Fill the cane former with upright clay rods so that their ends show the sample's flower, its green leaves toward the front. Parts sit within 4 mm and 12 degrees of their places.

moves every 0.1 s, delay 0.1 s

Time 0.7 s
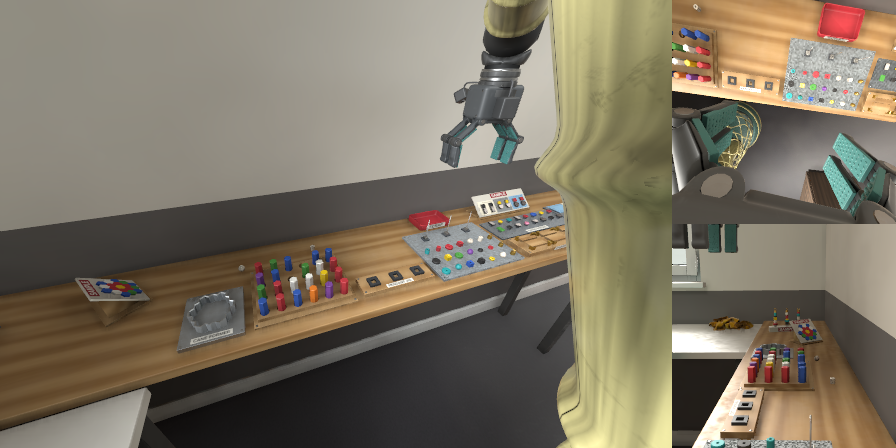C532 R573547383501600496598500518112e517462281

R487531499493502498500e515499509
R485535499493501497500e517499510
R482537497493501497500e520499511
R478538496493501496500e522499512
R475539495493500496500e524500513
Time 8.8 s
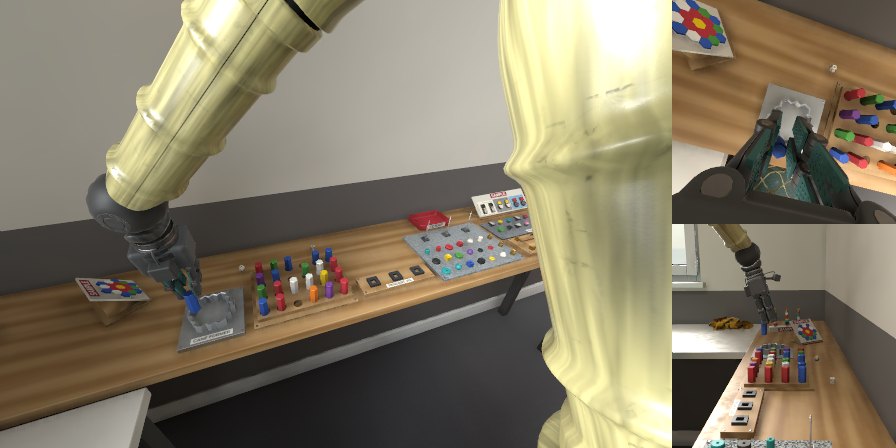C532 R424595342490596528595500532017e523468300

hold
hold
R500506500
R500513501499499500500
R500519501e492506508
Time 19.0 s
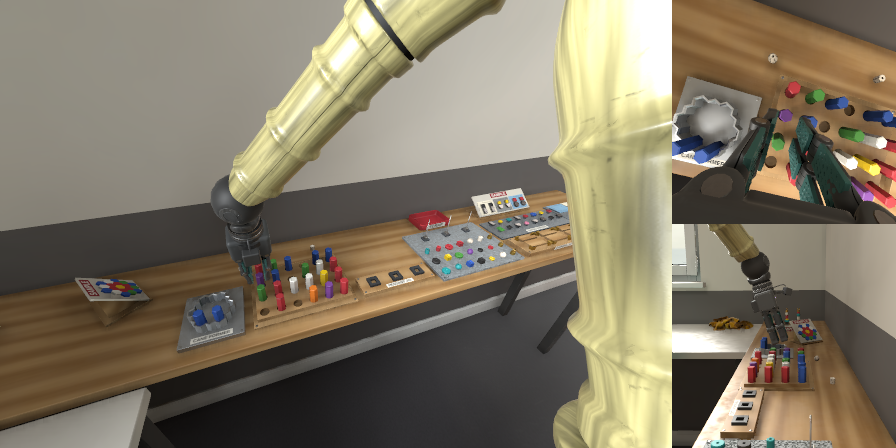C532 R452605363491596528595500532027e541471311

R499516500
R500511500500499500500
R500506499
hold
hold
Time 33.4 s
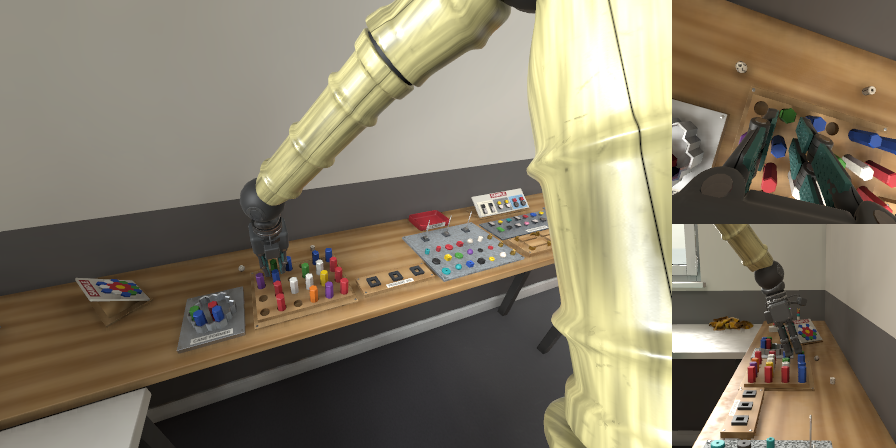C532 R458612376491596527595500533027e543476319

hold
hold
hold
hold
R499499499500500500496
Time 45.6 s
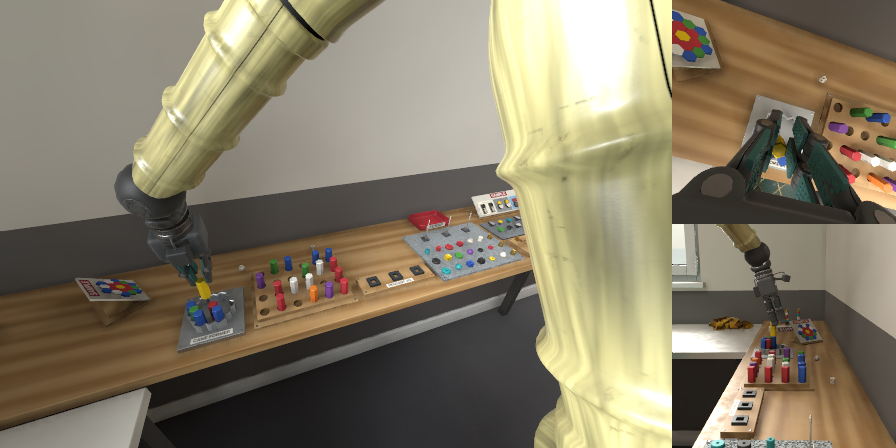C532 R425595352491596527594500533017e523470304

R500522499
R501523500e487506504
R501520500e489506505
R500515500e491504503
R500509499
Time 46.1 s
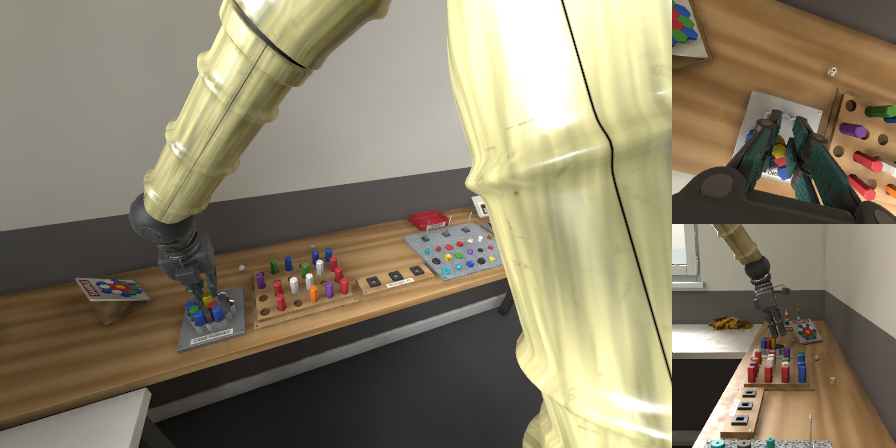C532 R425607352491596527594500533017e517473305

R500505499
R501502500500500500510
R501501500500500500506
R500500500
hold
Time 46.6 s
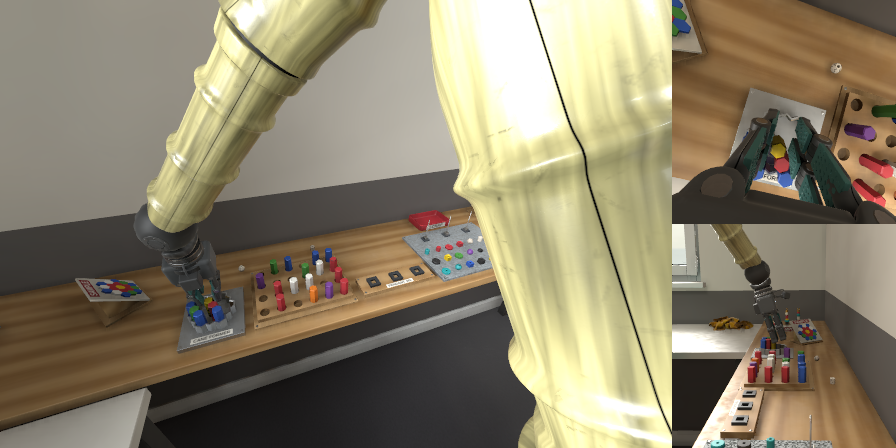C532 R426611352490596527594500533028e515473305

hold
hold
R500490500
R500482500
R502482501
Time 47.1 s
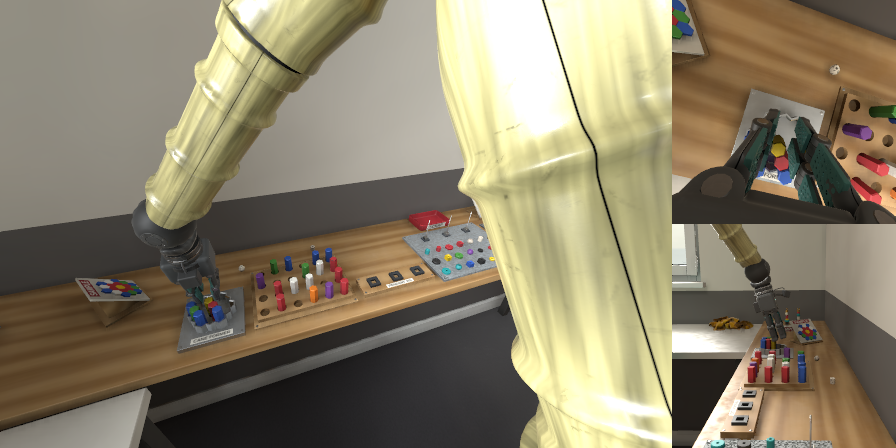C532 R426608352491596528594500533024e516473305

R505488505500500500503
R512493513
R521497521e521502512
R527499526e525504516
R528500529e525504515
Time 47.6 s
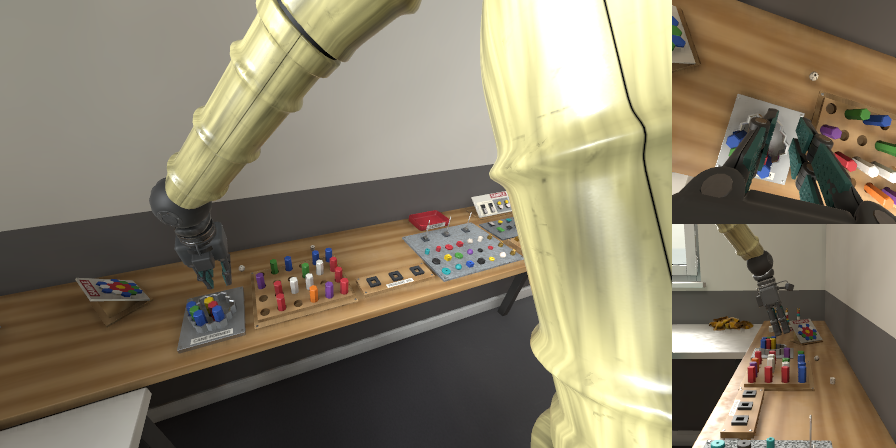C532 R433603359490596527594500533027e524472307

R529500529e525504514
R529500529e525504513
R530500530e524505513
R529501529e524506513
R528503529e523507513
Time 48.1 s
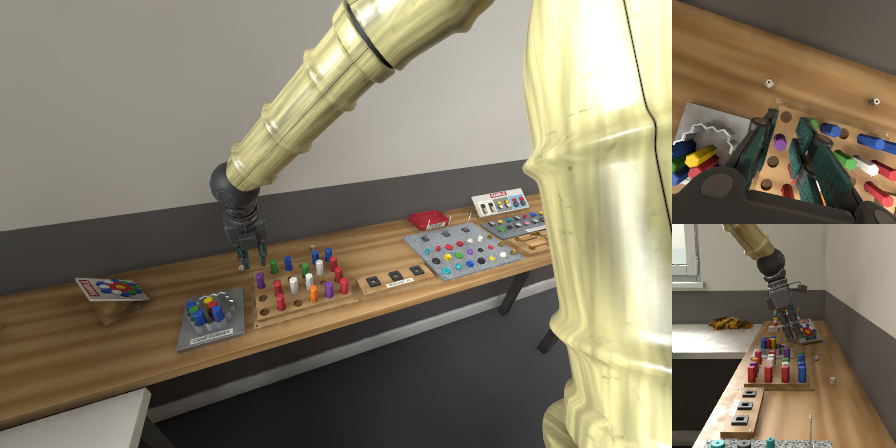C532 R449603375490596527594500533027e539474315

R528504528e521507512
R526504526e519507511
R521503522e516506509
R514502514e510504506
R507501507e505502502
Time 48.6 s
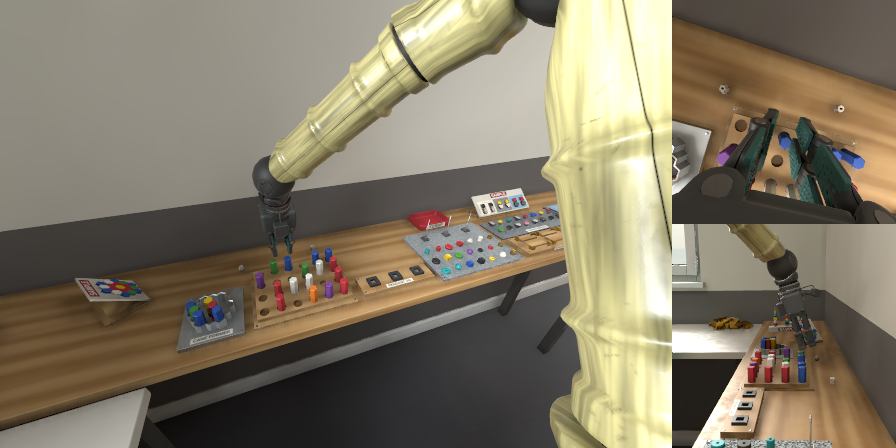C532 R462605389490596527594500533027e551478322

R503500503e501500500
Re499499499
hold
hold
R500508499
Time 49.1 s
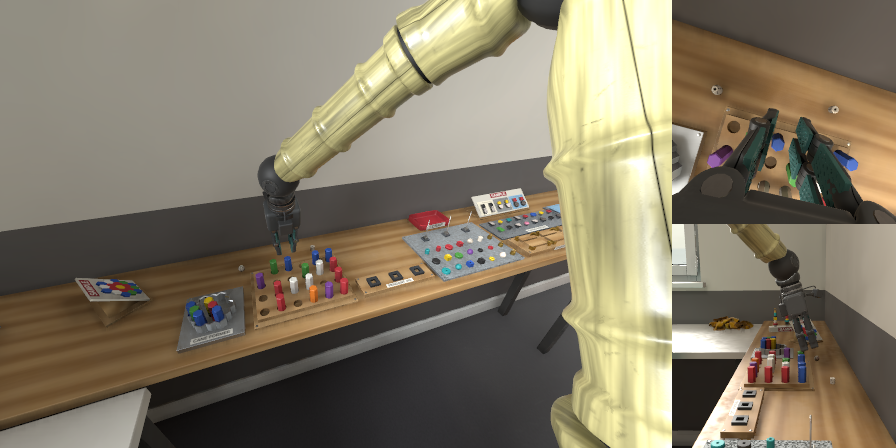C532 R464605390490596527594500533027e552479323

R500515499
R499516500
R499511500e495504504
R500506499e498503503
Re499501501
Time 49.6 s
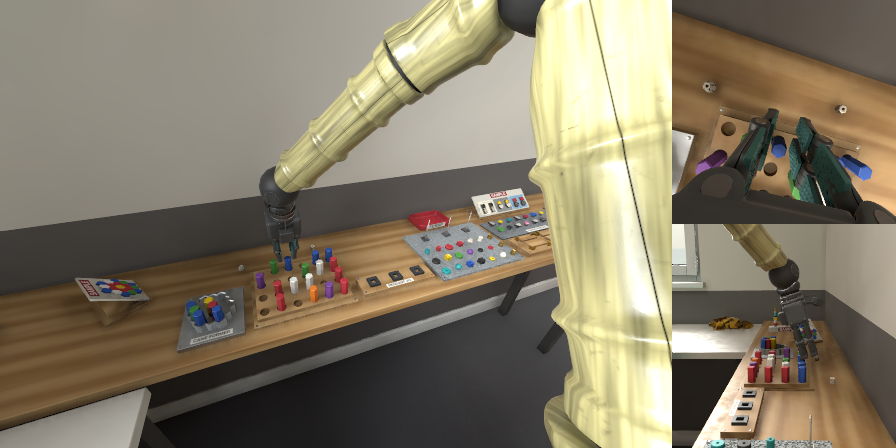C532 R464611390490596527594500533027e549480325

R500501500
R500500500500500500488
hold
hold
hold
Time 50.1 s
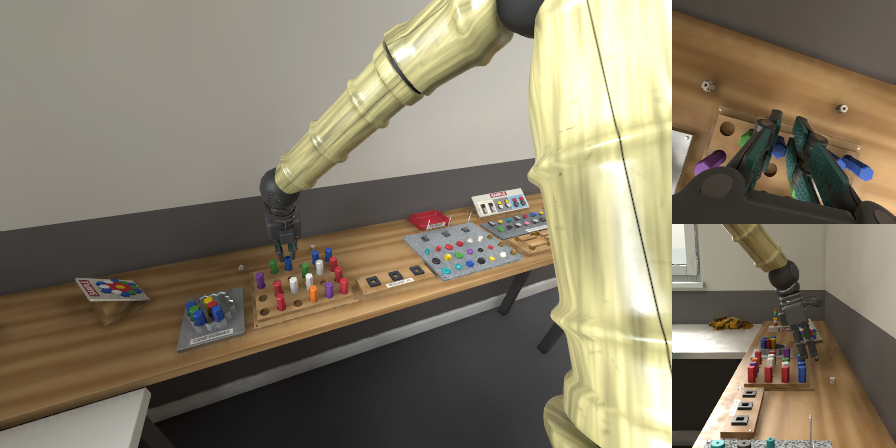C532 R464612390490596527594500533017e549480325

hold
R500500500500500500496
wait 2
R500493500
R500484500
R499472499e513494493
R498464497e516492490
R491466488e507489486
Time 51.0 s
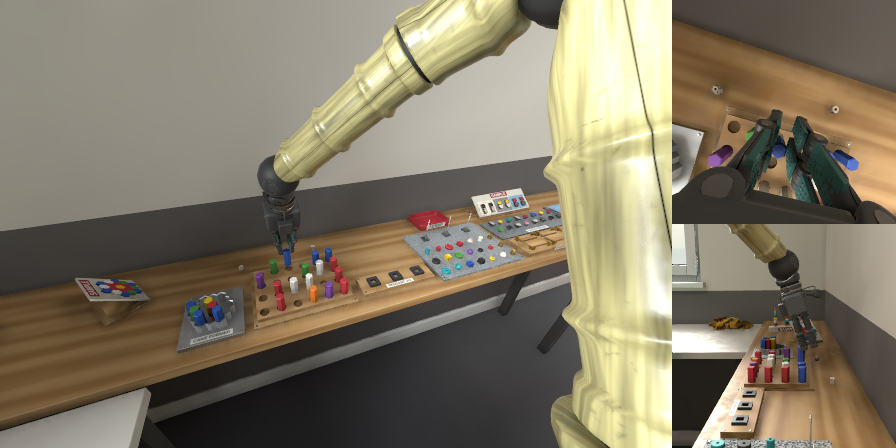C532 R464605390490596528594500533017e552478323

R481475478e495489485
R474486471e484489484
R471496467e477491486
R471501466e475492486
R471502465e475493486
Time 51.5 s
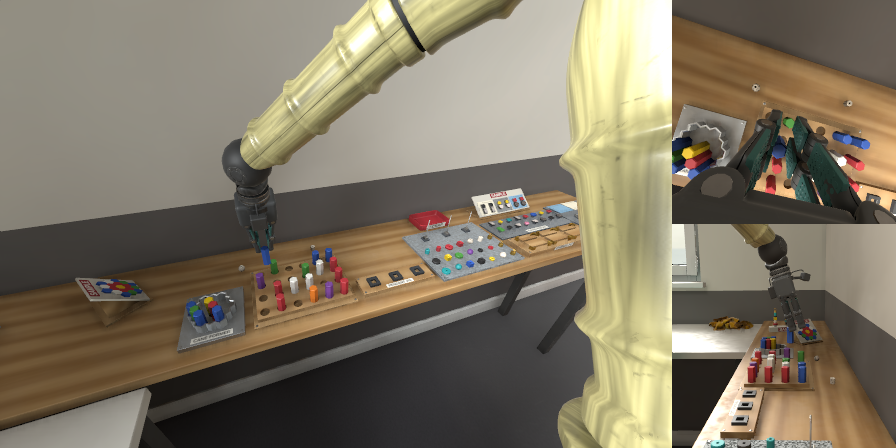C532 R452594376491596528594500533017e548472314

R471502465e475494486
R472501466e476494486
R476502471e479496488
R480501476
R487501484
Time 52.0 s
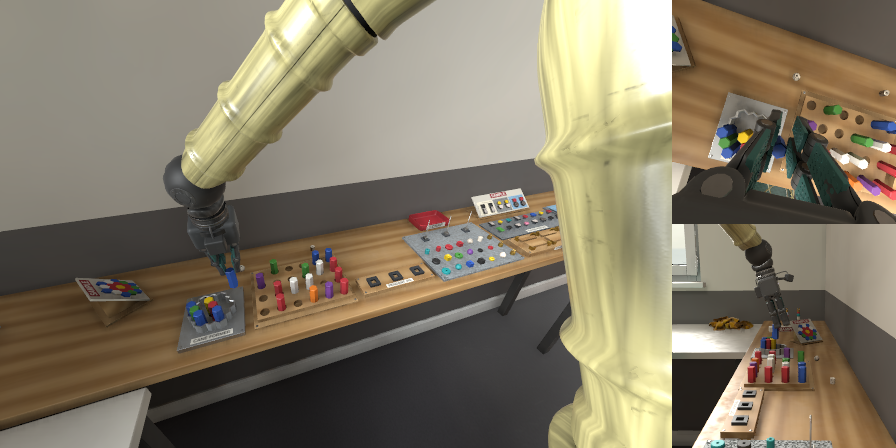C532 R437595358491596528595500533017e534469306

R493500492
R497500497
hold
hold
hold
R500506500
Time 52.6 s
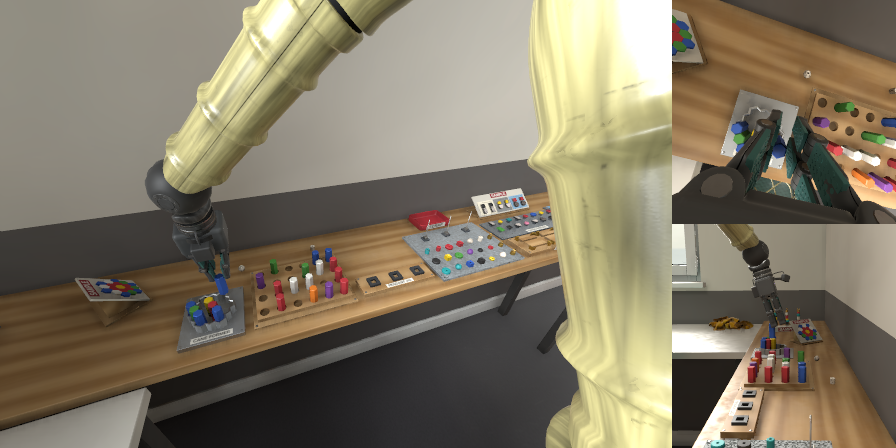C532 R434595355490596527594500533017e530468304

R500513500
R499519500
R499522500e488506506
R500522499e488506506
R500520499e488505504
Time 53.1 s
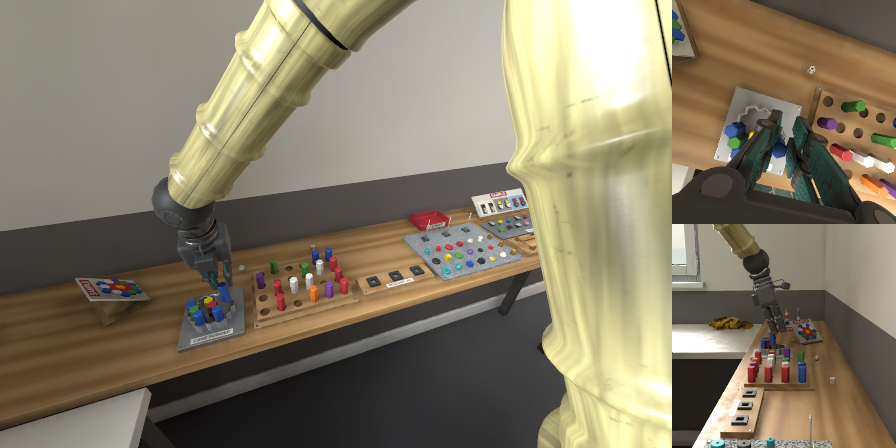C532 R434603355491596527594500533017e526470305

R501515500e490504502
R501509501e494502501
R501504500e497501501
R500502499500500500510e499501500
R500501499500500500506e499501500
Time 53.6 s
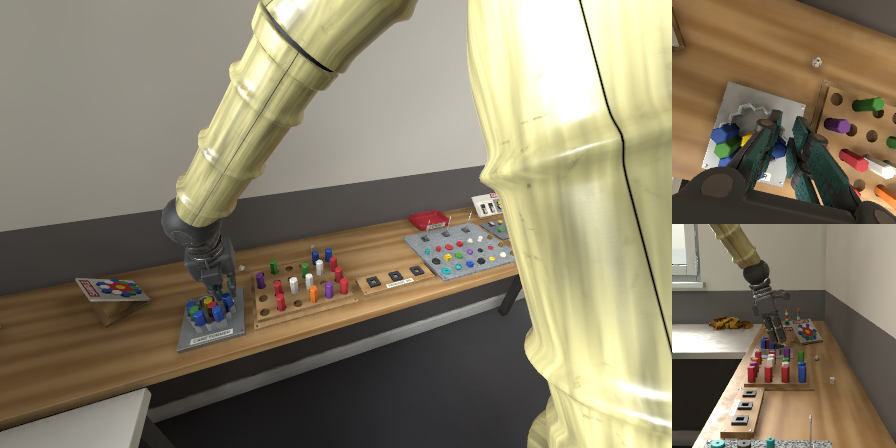C532 R434610355490596527594500533017e521472306

R499500500
hold
R500500500
hold
hold
hold
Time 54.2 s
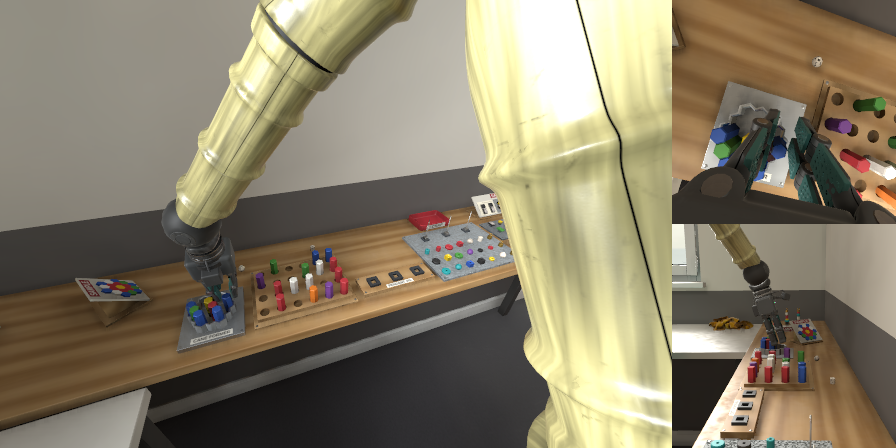C532 R434611355490596527594500533024e521472307

R500490500
R500481500
R503482500
R507488502500500500503
R515494507
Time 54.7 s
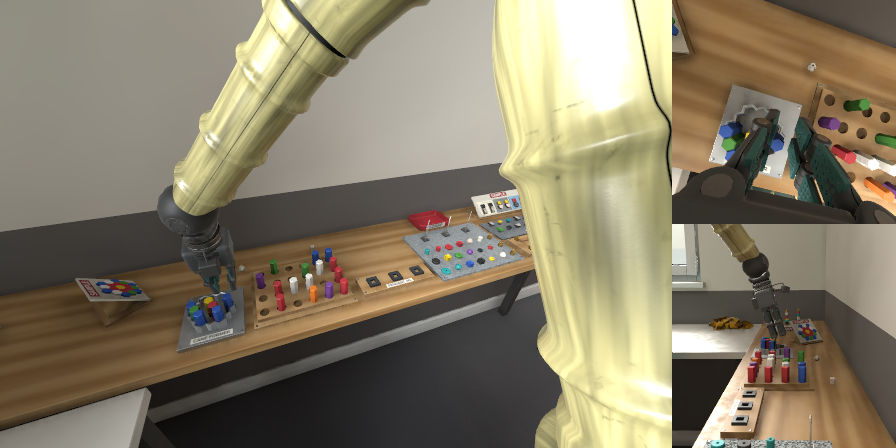C532 R435604355490596528594500533024e525470305

R523497510
R527499511
R528501511e522500506
R527503512e522501506
R527504512e519500504
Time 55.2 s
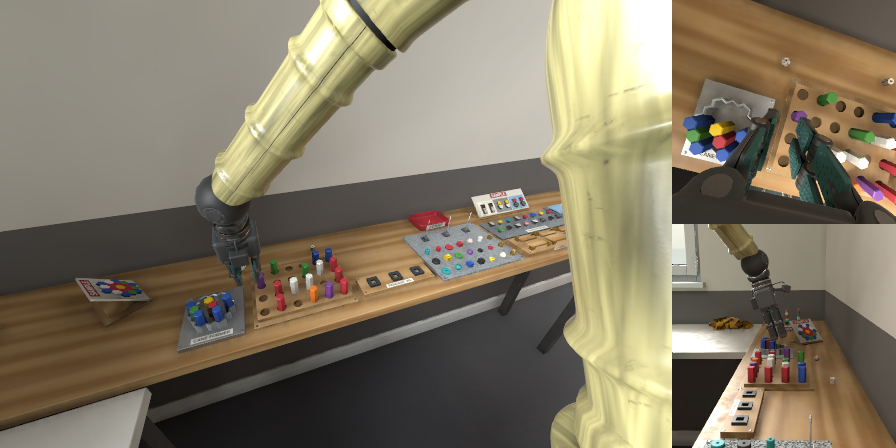C532 R448603361490596527594500533027e536469307

R527504511e518500503
R525502510e518500503
R519502507e513500502
R511501504e507500501
Re502500500
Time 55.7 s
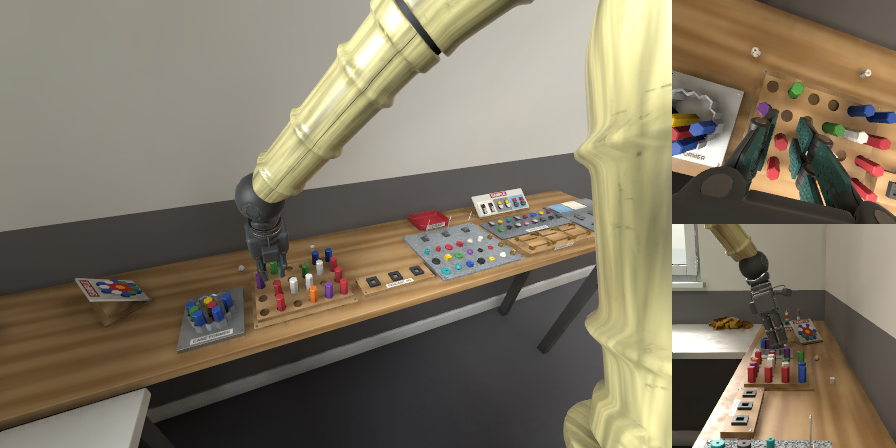C532 R461605366490596527594501533027e546469309

hold
hold
R500508500
R500516500
R500516500
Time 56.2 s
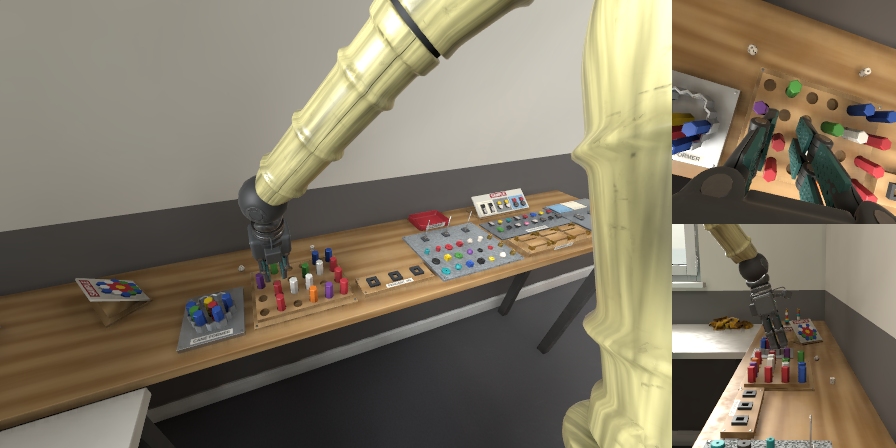C532 R461606366490596527594500533027e546469309

R500511500
R500506500
hold
hold
R500500499500500500488
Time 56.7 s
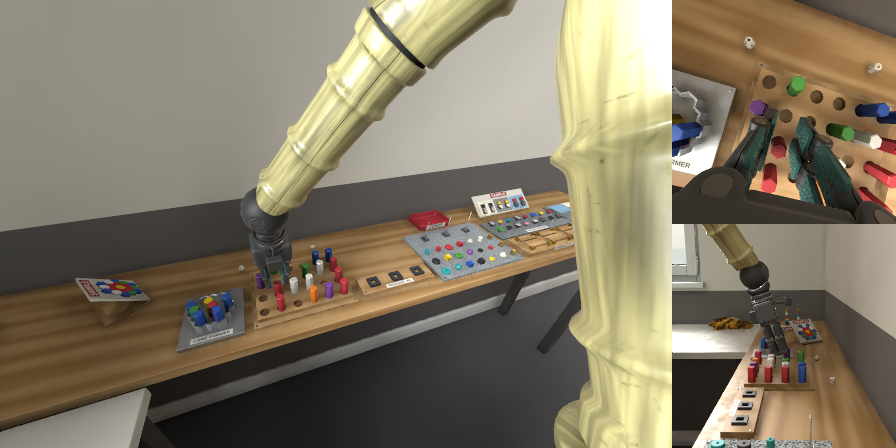C532 R461612366490596527594500533027e541470310

hold
R500500500
hold
hold
R500500500500500500496
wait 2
R500493500
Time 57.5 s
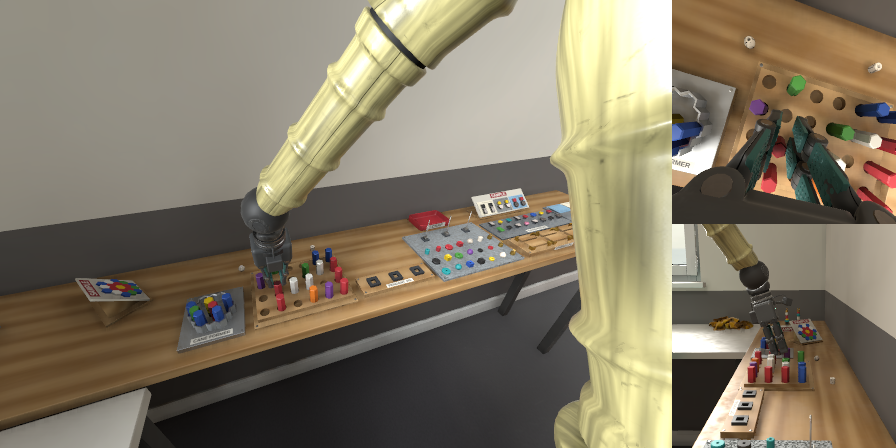C532 R461612366490596527594500533017e541470310

R499485499e511498497
R494475497e514496495
R487468496e511495493
R474471493e498497494
R463479490e484499496
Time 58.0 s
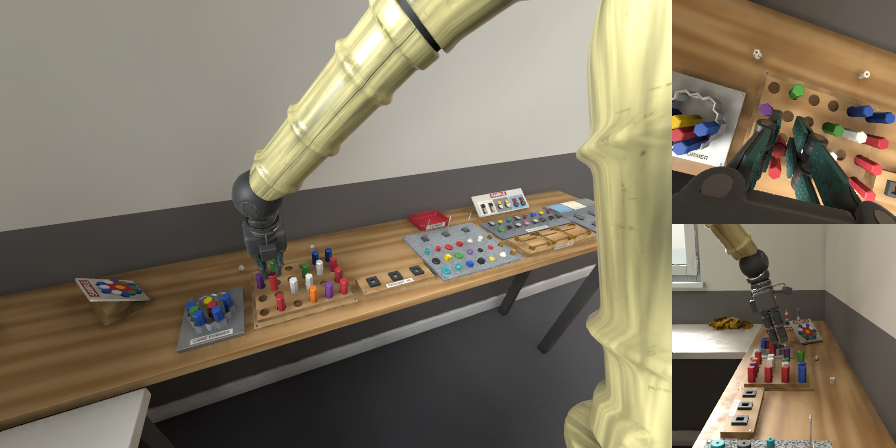C532 R459602365490596528594500533017e546468307

R457487489e474501497
R456491488e471503499
R456495488e469504499
R457498488e468505499
R462501489
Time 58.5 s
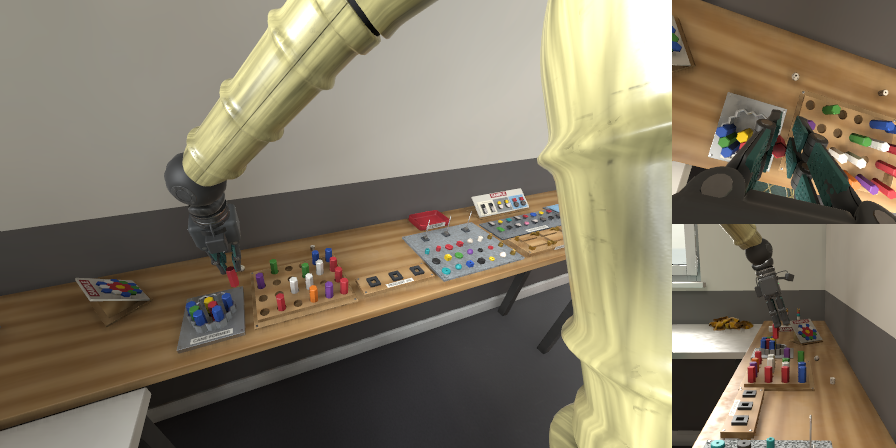C532 R436594359491596527595500533017e533469306

R470502492
R481502495
R490502497
hold
hold
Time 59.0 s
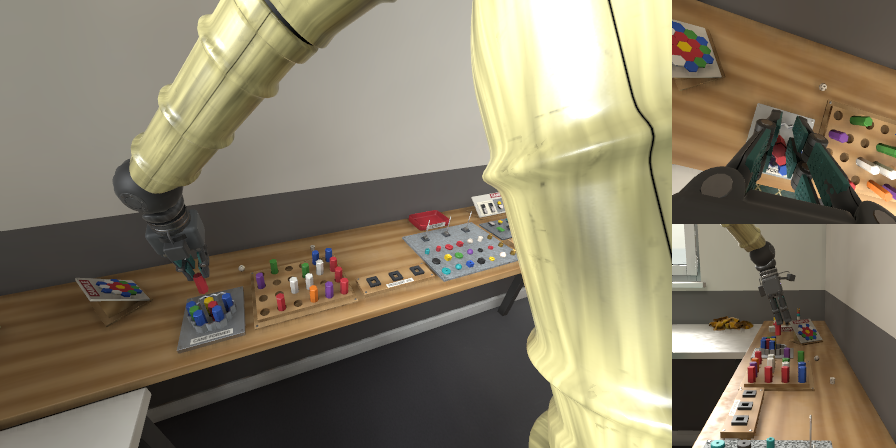C532 R422595355490596527594500533017e521471305

hold
R500506499
R500513499499500500500
R500519499
R501522500e490506504
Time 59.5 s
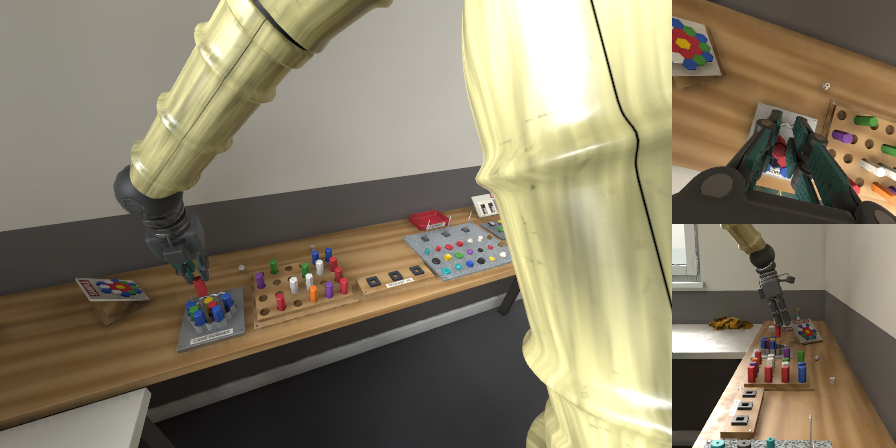C532 R422597355490596527594500533017e519472306

R501522500e490506504
R500520500e489505503
R500515499e491503502
R500509499e495502501
R501504499e498501500
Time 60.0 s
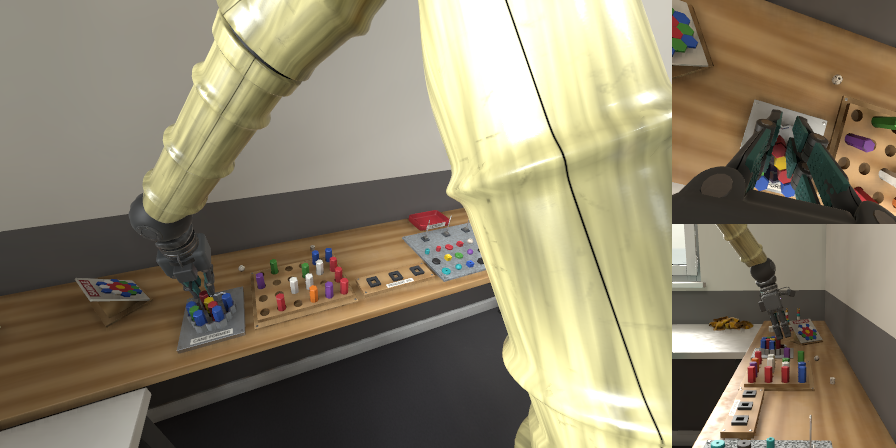C532 R422609355490596526594501533017e514475307

R500502500500500500510e499501500
R499500500500500500506e499500500
R500500500
hold
R500500500
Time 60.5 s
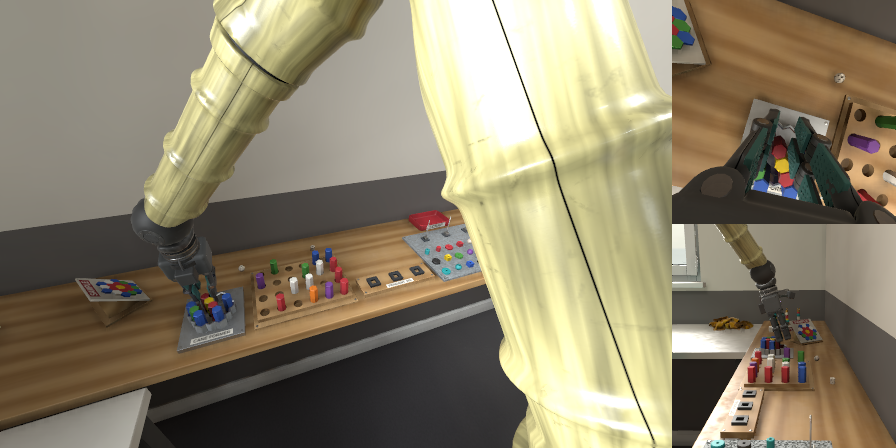C532 R422610355490596527594501533024e513475308

hold
hold
hold
R500490500
R500482500
R503482500
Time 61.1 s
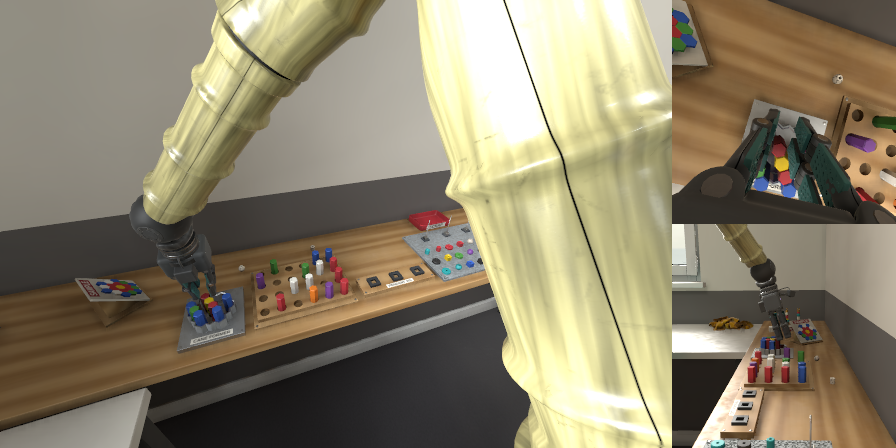C532 R422608355490596527594501533024e514475307

R508488502500500500503e514496500
R517494505e518496502
R528497509e523495502
R539498512e530493502
R546500513e535493502
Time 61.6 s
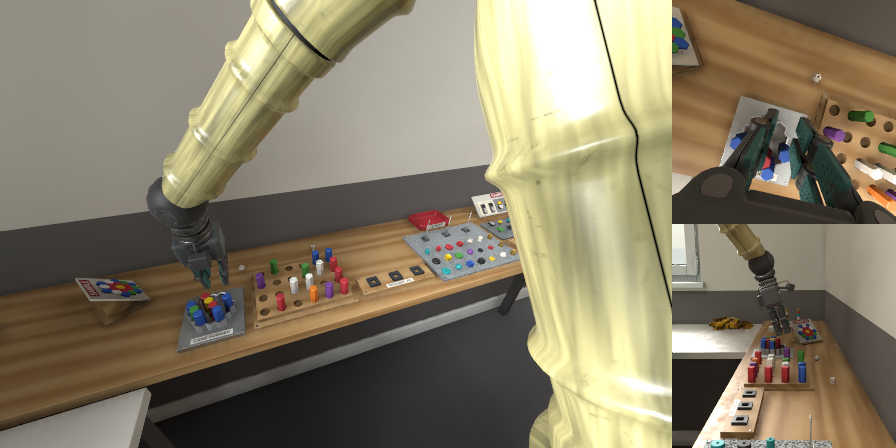C532 R430603357490596527594501533027e523472307

R549501514501500500500e536494502
R548502514e536496502
R548502514e535497502
R547503514e533498501
R539503512500501499500e527499501
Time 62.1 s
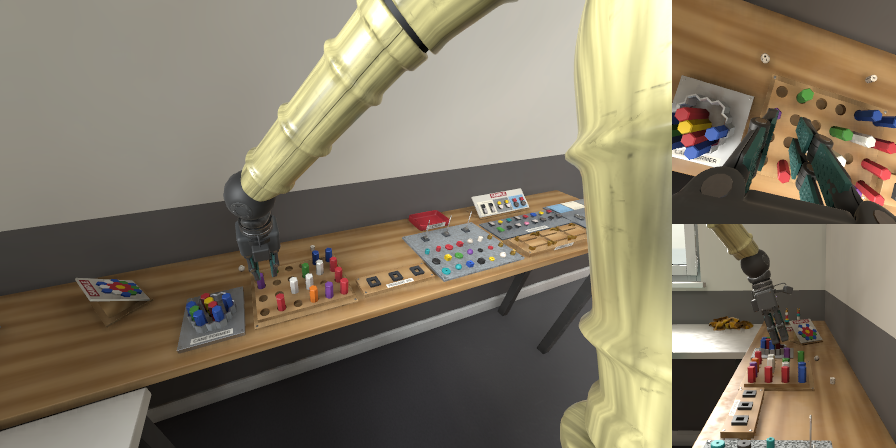C532 R459604366489596527594501533027e543469308

R530503509e521501501
R519502506e513500500
R510501503e506500500
R504500501e501500500
Re499500500
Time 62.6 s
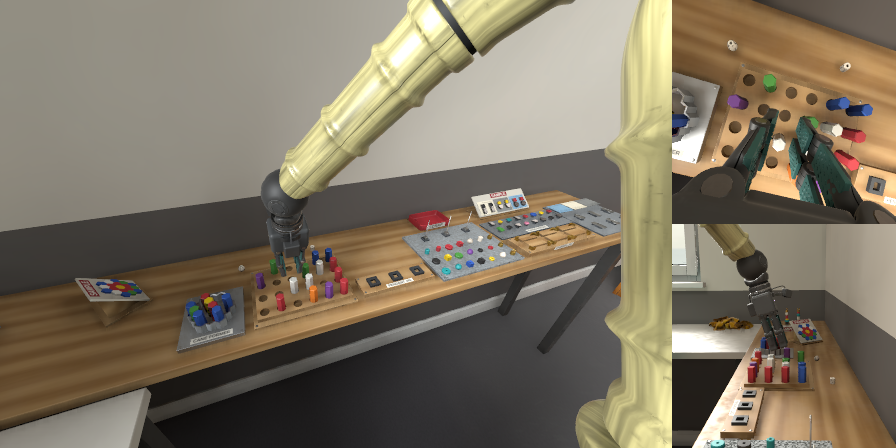C532 R470605369490596527595501532027e554469309

hold
hold
R499508500
R500516500
R500516500
R500511500
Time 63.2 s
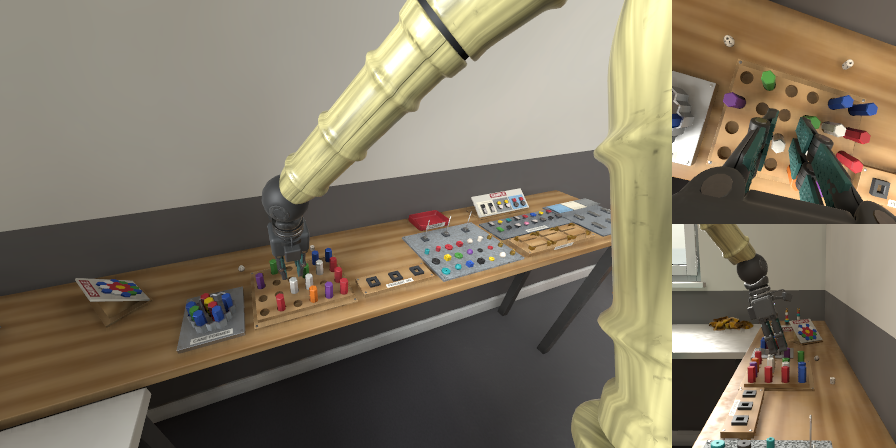C532 R471609369491596527595500532027e551469310

R500505499
R500502499
Re500501501
R500500500
hold
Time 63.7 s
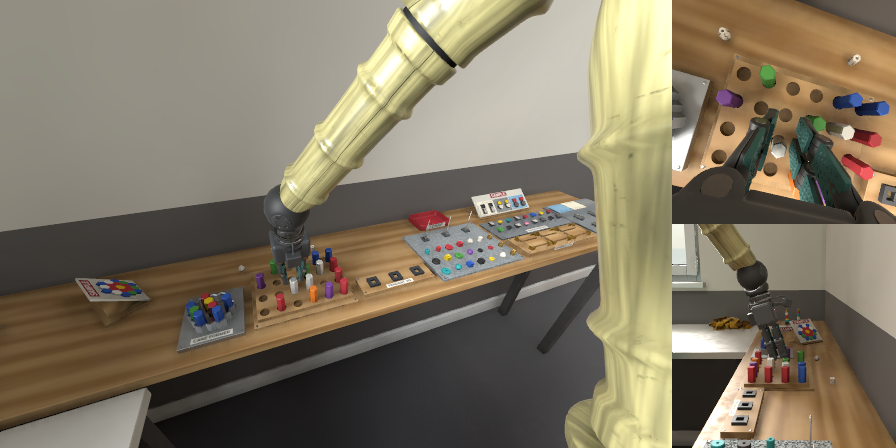C532 R471612369491596527595500532027e549470310

R500500500500500499488
hold
hold
hold
hold
R499500500501500501496
